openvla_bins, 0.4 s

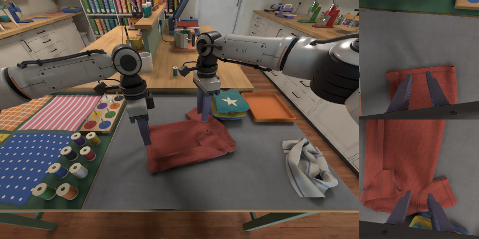R 94 -22 556, 3 77 63, -26 -60 75, 41. L -115 64 473, 4 79 61, -25 -58 77, 34. Base. Head 0 46. Camera 1257, 0 -70 -72

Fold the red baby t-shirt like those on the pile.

120 107 132 147 124 132 81 120 113 131 152 124 132 67 128 128 128 128 128
